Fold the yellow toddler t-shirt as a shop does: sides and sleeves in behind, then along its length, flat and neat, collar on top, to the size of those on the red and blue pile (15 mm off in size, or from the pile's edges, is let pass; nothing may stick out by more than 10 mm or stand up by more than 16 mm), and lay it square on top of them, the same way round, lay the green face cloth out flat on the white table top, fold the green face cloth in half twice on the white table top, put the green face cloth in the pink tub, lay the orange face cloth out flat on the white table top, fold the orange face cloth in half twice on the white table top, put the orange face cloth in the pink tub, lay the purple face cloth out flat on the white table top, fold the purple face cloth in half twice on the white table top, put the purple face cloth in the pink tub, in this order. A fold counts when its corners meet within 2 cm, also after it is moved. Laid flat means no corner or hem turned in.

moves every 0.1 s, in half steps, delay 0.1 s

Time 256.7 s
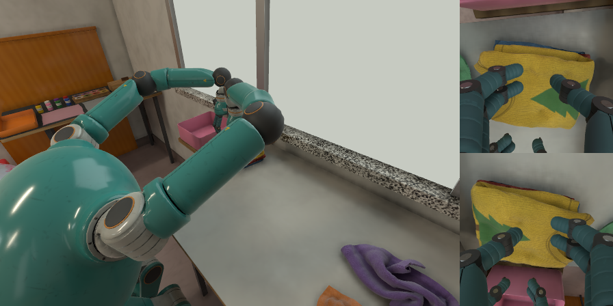C534 R501621444503599512425510434032t500475645i512524646m488524646e513558364 L488621473500600500585500552030t500524645i512477647m488477647e413562471

R503500507489518504500
R501500506489516504500
R501500506491512502500
R501502504496508501500
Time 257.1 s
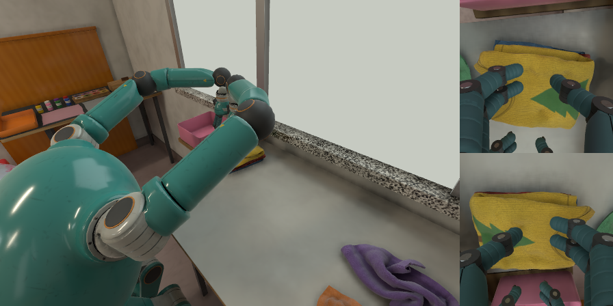C534 R502621446501600502416502445031t500475645i512523646m488523646e510559370 L488621473500600500585500552030t500524645i512477647m488477647e413562471

hold
hold
R505500503503500495500 L506500499503500495500t500499500i500501500m500501500
R513500507506500491500t500505499i500497499m500497499 L515500499504500491500t500497500i500503500m500503500
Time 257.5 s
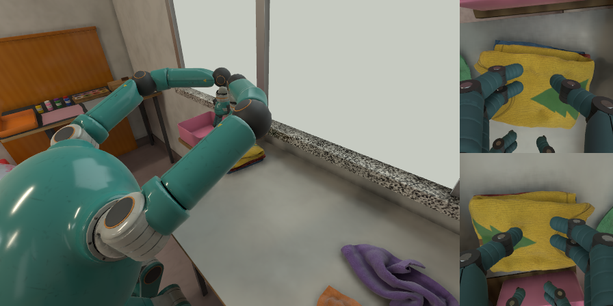C534 R502621446500600500415500448031t500475645i512523646m488523646e509559371 L488621473500600500585500552030t500524645i512477647m488477647e413562471

R516500509507500487500t500503500i500497500m500497500 L518500500507500487500t500495499i500504499m500505499
R518500512509500484500t500505498i500496499m500496499 L520500500509500484500t500497500i500503500
R518502514510500482500t500511496i500491498m500491498 L520500502512500482500t500496499i500504499m500504499
R518502514512500482500t500504501i500496501m500496501 L522502502512500482500t500490497i500508498m500508498
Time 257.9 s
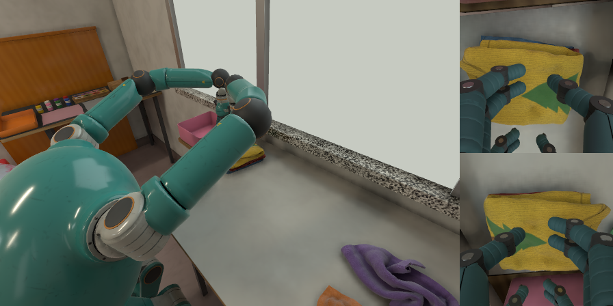C534 R505621448510599506415511448025t500479645i512521646m488521646e508558371 L492621473510599506585489552023t500521645i512480646m488481646e412561472

R520504512512500480500t500501502 L524504503510500480500t500499500i500501500m500501500
R522506513512500480500t500499501i500500501m500499500 L524506505513500478500t500494499i500505499m500505499
R520506514513500478500t500510496i500491497m500491497 L522506504513498478500t500501502i500500501m500501501
R520506512513500478500t500502500i500497500m500497500e495486497 L522506504513500478500t500499500i500501500m500501500
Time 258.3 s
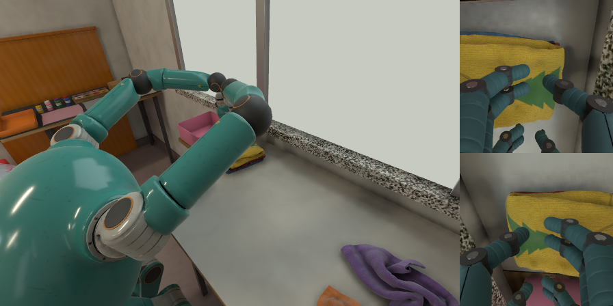C534 R510622452524596515418528450016t500483645i512517647m488517647e508556369 L497622474524596515582472550014t500516644i512485646m488485646e409561473

R518508512513500478500t500504499i500496499m500497499 L521508506513500478500t500492497i500507498m500507498
R518508512513500478500t500497503i500500502m500501502 L519508508513500478500t500497501i500503501m500503501
R516510511512500480500t500499501i500500501m500500501 L517510507512500480500
R515512509512500482500t500507497i500494498m500494498 L515512507512500482500t500503502i500498501m500499501
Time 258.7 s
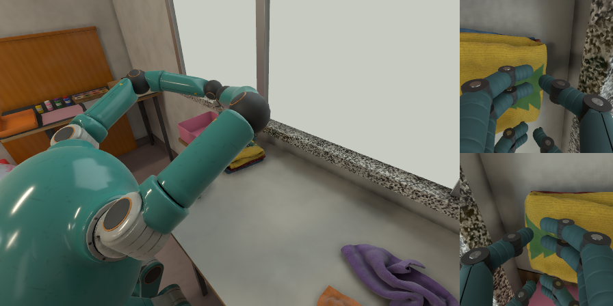C534 R514623455539589524424546453007t500488644i512512646m488512645e507554369 L502623476539589524576454546003t500510643i512489645m488490645e407561475

R513514507512500482500t500502500i500498500m500499500 L513514507510500482500t500493497i500506498m500506498e495500503
R513518507509502484500t500509496i500492497m500493497 L511518506509500484500t500500501i500501500m500501500
R509520506509502485500t500498502i500501501m500501501 L509518506509500485500t500495499i500504499m500504499
R507522504506500489500t500503499i500497499m500497499 L507520505506500489500t500493497i500506498m500506498
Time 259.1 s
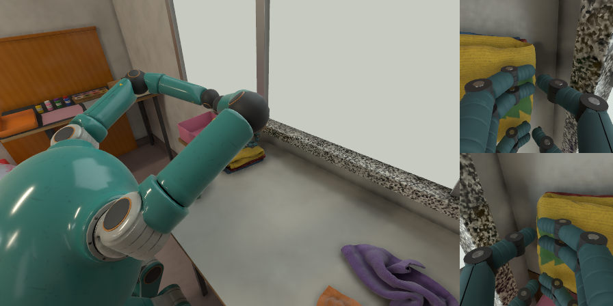C534 R518626457551580531431559458000t500491643i512509645m488509645e507554370 L505626477551581531569441542000t500508644i512491645m488492645e405562476

R506524501504500493500t500496503i500503502m500502502 L505524503504500493500t500502501i500499501m500498501
R502526500t500502499i500497499m500498499 L502530500
R500526500t500497502i500503501m500502501 L500530500
R500522500i500502501 L500522500
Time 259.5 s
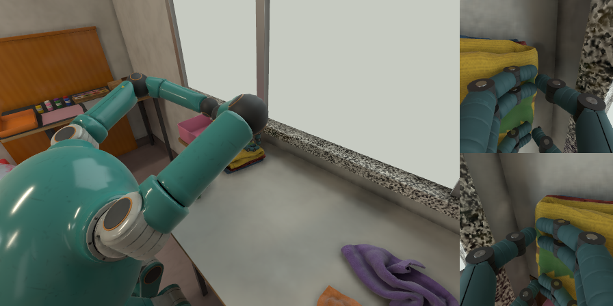C534 R519631457555576533435565460000t500491644i512508646m488508646e507557372 L506632478555577533565436540000t500509645i512492646m488492646e406565477

R502512502 L502512500
R505504503m500501501 L505504503
R507500504m500501501 L509500506
R509500506t500499500i500501500m500501501 L509500506
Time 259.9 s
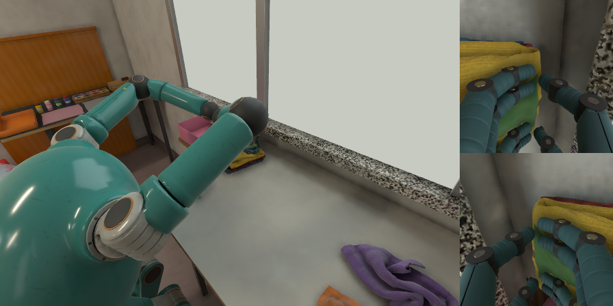C534 R519634458555576533435565460002t500490645i512509646m488509646e507558373 L507635478555577533565436540003t500511646i512491646m488491647e406567477

R511500506i500502500m500501501 L509500506
R509502506 L509500504
R507500504 L507500504
R505500503i500501501 L505500503i500499500
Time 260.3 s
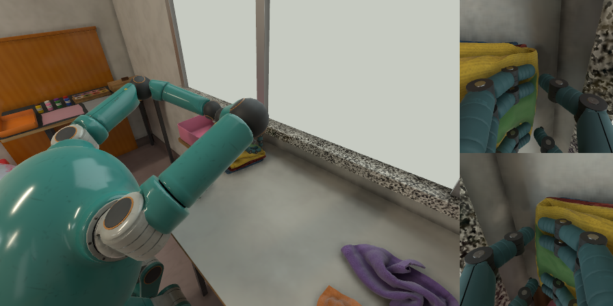C534 R521634459555576533435565460004t500489645i512510646m488510647e507559373 L509635480555577533565436540003t500511646i512490647m488490647e408568477

R504500503 L504500503
hold
hold
Ri500499500
Rm500500499
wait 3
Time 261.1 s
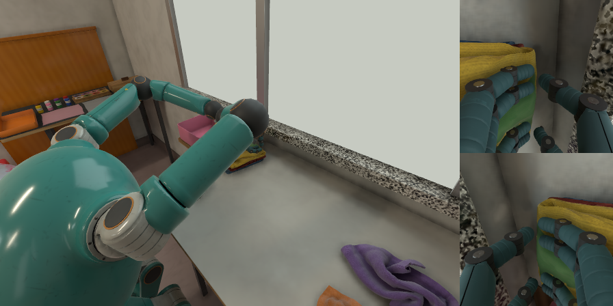C534 R522634459555576533435565460004t500489645i512510647m488510646e507560373 L509635480555577533565436540004t500511646i512490647m488490647e408568476

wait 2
Ri500500499 Li500501501
R502504500 L502504500
R504512501m500500501 L502510502i500501500
R504520503 L504516503
R502522502i500501501e499508504 L502520502
R502518500e497502504 L500518500
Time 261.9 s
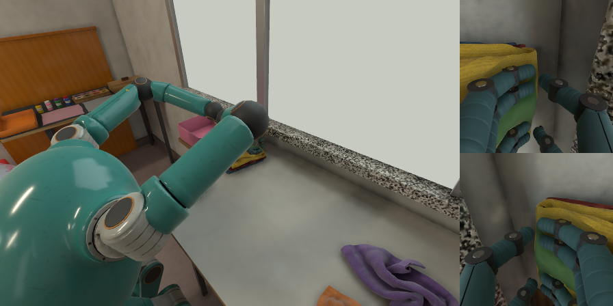C534 R522636460555576533435565460003t500489645i512509646m488509647e507561373 L510637480555576533565436540003t500511646i512491647m488490647e409569476

R500514500 L500512500i500499500
Ri500503501 L502508500
R502510500 Li500498501
R502500500m500503501 L502498500i500497501m500497501
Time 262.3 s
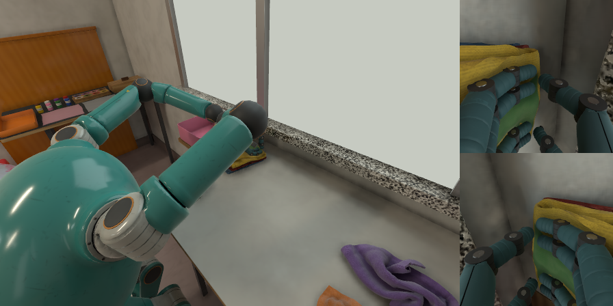C534 R522638459555576534435565460002t500489645i512508646m488508646e507561374 L510638480555576533565436540002t500511646i512492646m488492646e409570476

R502486500i500504502 L500484500
R500470500i500505502m500504501 L500468500i500496501e495474495
R500456500 L500454500m500497501e493470495
R498458500 L498456500m500499500
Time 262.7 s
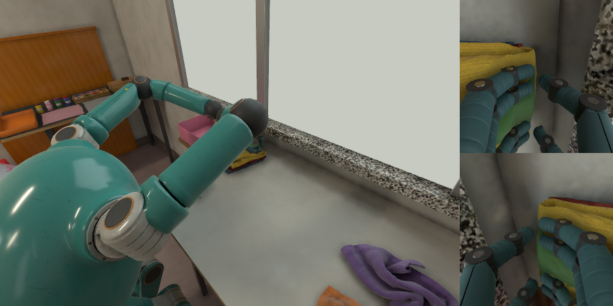C534 R522633459555577533435564460005t500489645i512511647m488510647e507559373 L510634480555577533565436540004t500511646i512489647m488490647e409568476

R500476500i500499500m500500499 L498478500i500501500m500501500
R500494500i500498499m500499499
hold
Rm500499500
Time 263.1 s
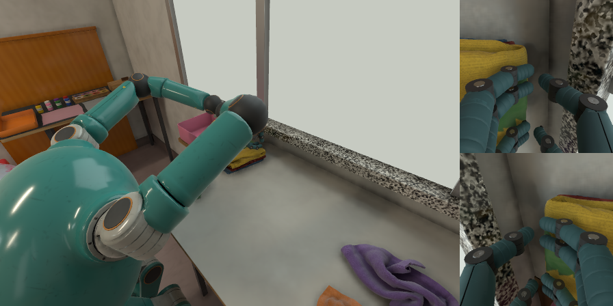C534 R522629459555576533435565460005t500489645i512511647m488511646e507557372 L510629480555577533565436540004t500511646i512489647m488490647e407565476

hold
hold
R494500509 L486490507500500502500t500501500i500499500m500499500
R491500516 L470482517499500504500t500503500i500497500m500497500
R485500524 L459476520497500504500
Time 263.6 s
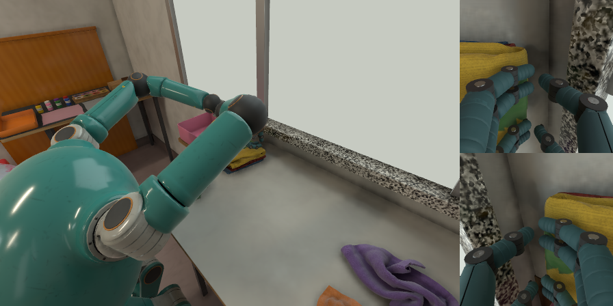C534 R522629461555576533435565460005t500489645i512510647m488510646e506557372 L508628481554577533566436540005t500512646i512490647m488490647e406564476

R484500527 L453476521497500504500t500503500i500497500m500497500
R484498527 L449474520497500504500t500503500i500497500m500497500
R485498526 L446474516497500505500t500503500i500497500m500497500
R485500524 L447476508497500505500t500504500i500496500m500496500
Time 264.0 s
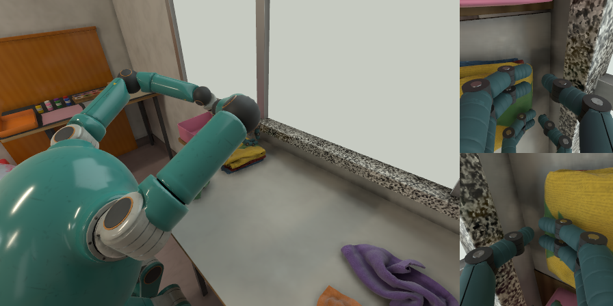C534 R518628466555576533435565460004t500489645i512510647m488510646e503559377 L497623485552579532567439541012t500515646i512486647m488486647e396561480

R488504520 L451480498497500505500e458480504
R494522511 L456484487496500507500t500503500i500497500m500497500
R499540504 L458490475496500507500t500502500i500497500m500497500
R500544500e501518506 L460494467496500507500
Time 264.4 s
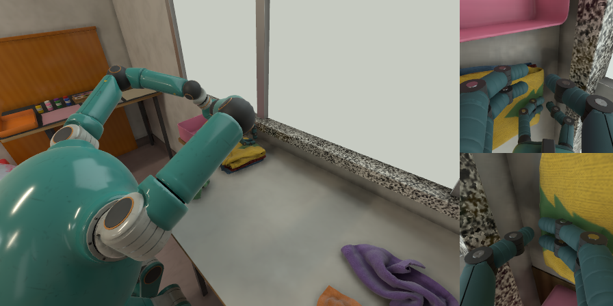C534 R516632470555576533435565460004t500489645i512510647m488510646e500561381 L486618484549582530570443543019t500519646i512482647m488483647e387558481

R500536500e498514508 L456496465496498507500t500502500i500498500m500498500
R500522500e499510506 L453494460497500505500
Re500502500 L451496460497500505500t500502500i500498500m500498500
R500492498 L451496458496500507500i500499500
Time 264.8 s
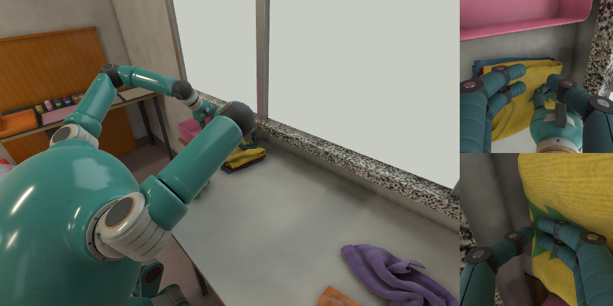C534 R516638470555576533435565460003t500489645i512509646m488509646e500565383 L476617475545585528572447544023t500521646i512480647m488481647e381555481

R500474500 L452496454495500507500i500498500
R500460500m500502501 L450498453495500507500t500501500
R500454498500500502500 L450498453497500505500t500501500m500499500
R496468489499500504500m500501500 L452498452497500505500
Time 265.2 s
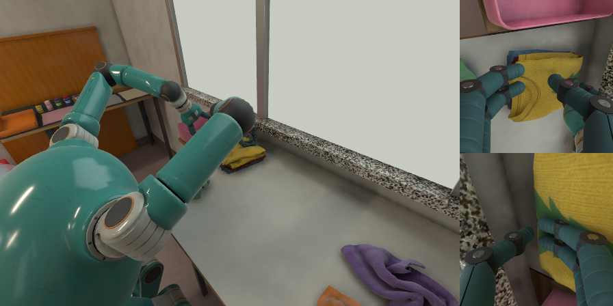C534 R516631470555576533435565460004t500489645i512510646m488510647e500562382 L466617465541588525575452546026t500522646i512478647m488479647e376553481

R493486482497498505500 L455500450497500505500t500501500i500499500m500498500
R493496476494500509500 L456500453497500505500e490500500
R492498470494500511500 L460500457497500505500t500501500
R492496468493500513500 L465500460497500505500
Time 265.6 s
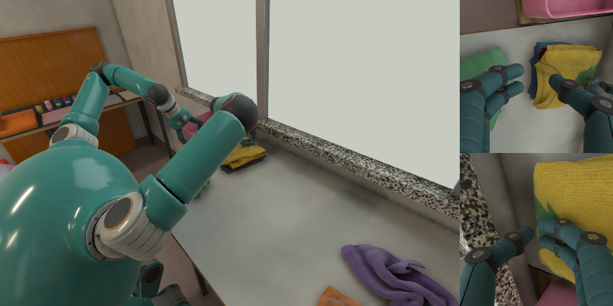C534 R515629465551580531431560458004t500489645i512510646m488510646e502559378 L456616454538590523576455547028t500523646i512478647m488478647e372553481

R490496469493500513500 L472498466
R491498474494500511500 L484500480
R494502478495500507500
R496518489 L500500500
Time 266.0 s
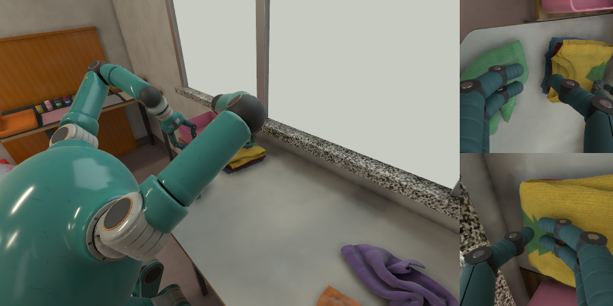C534 R513628459544586527427552456004t500489645i512510646m488510646e505557373 L451616448537590522577457547029t500524646i512477647m488477647e371552480

R499536496498500502500 L500500500
R500544500
R500538500e498512508
R500524500
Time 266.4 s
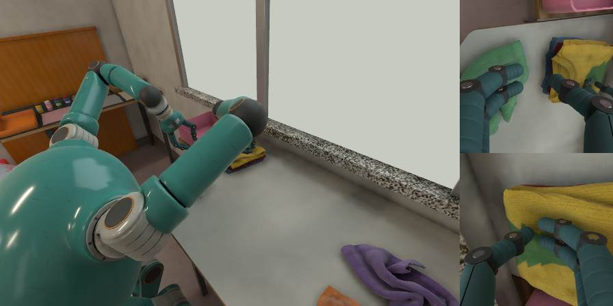C534 R512635458543587526426550455004t500489645i512510646m488510646e507560374 L451616448536590522577457547029t500524646i512477647m488477647e371552480

hold
R500494500m500501501
R502476500
R502458500i500503502m500502502
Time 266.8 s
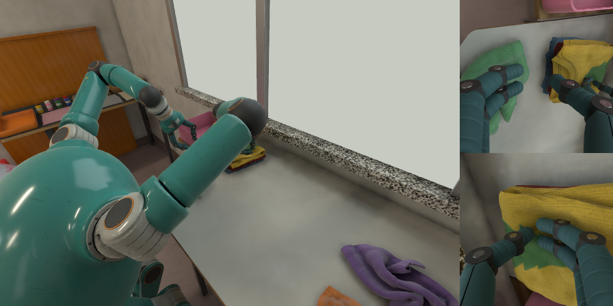C534 R512635457543587526426550455003t500489645i512508646m488509646e506560374 L451616448536590522577457547029t500524646i512477647m488477647e371552480

R500448500t500499500i500504501m500503501
R494460491497500505500i500502500m500502500
R491478484494500511500t500496500i500503499m500503499
R488486477493500515500t500497500i500502500
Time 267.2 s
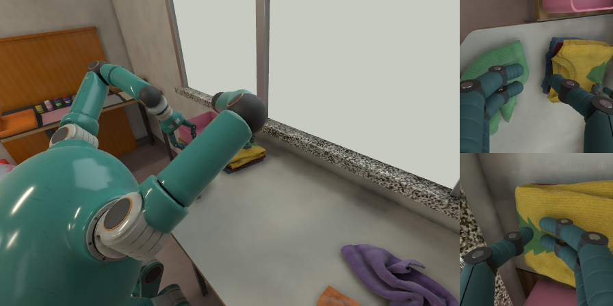C534 R511627456540588525425547454007t500488645i512512647m488512647e506556372 L451616449536590522577457547029t500524646i512477647m488477647e371552480

R485486475491500516500t500496500i500504500m500504500
R482482470488500518500t500497500i500504500m500504500
R480482467488500520500t500496500i500504500m500504500
R480484467488500520500t500496500i500504500m500504500
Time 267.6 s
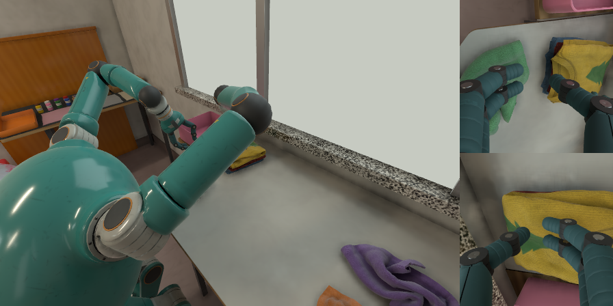C534 R508624450529594518420534451015t500484645i512515646m488515646e508555369 L451616449536590522577457547029t500524646i512477647m488477647e371552480

R482484468488500520500t500496500i500504500m500504500
R483484470488498518500t500496500i500504500m500504500
R485486471490500518500t500496500i500504500m500504500
R485488475491500516500i500504500m500504500
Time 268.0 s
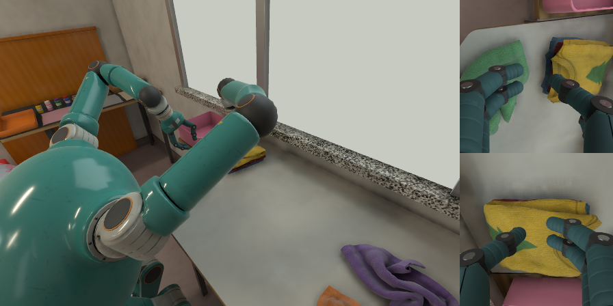C534 R503620443515598509416518448024t500479645i512520646m488520646e511554365 L451616449536590522577457547029t500524646i512477647m488477647e371552480

R490488480491500513500t500498500
R494494491e498494498
R496498497
hold
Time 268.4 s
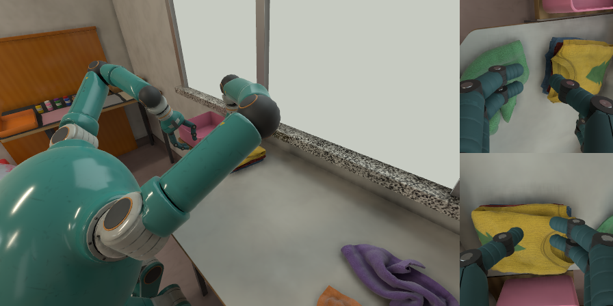C534 R501618439508600505415509448030t500476646i512523646m488523646e512554363 L451616449536590522577457547029t500524646i512477647m488477647e371552480

hold
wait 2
R500500498504494499500
R499500496507488497500
R497500493509484498500
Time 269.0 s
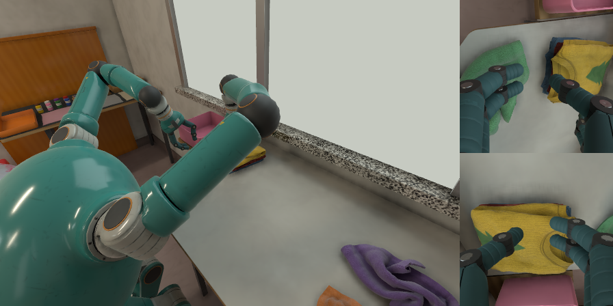C534 R501618439508600506416510447030t500476646i512523646m488523647e512553362 L451616449536590522577457547029t500524646i512477647m488477647e371552480

R497500493511482498500t500499500
R497502493513480496500
R495502493513480496500
R496500491513478496500
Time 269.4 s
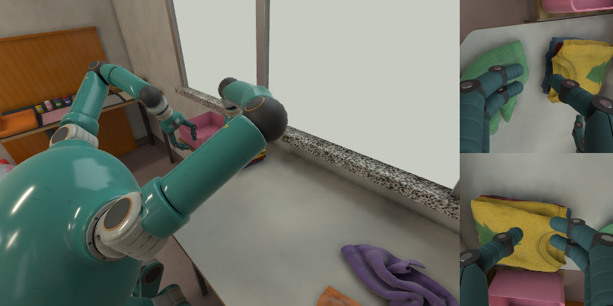C534 R501619438509599515424516437030t500476646i512523646m488523647e515553357 L451616449536590522577457547029t500524646i512477647m488477647e371552480

R498500491515476495500i500501500m500501500
R497502493515474495500
R497502493515474495500
R499504494517474495500
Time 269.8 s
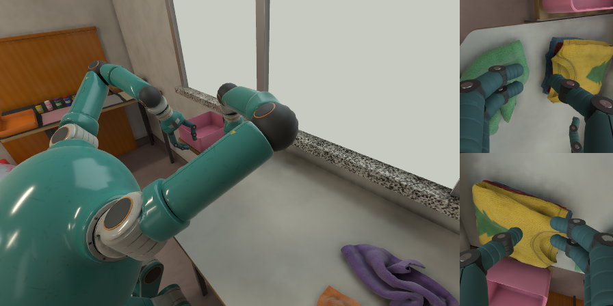C534 R500619437508596527437526426031t500475646i512524647m488524647e518554350 L451616448536590522577457547029t500524646i512477647m488477647e371552480

R499504494517472495500t500499500
R499504494517470495500e514508462
R499504494517470495500
R499506494517472495500
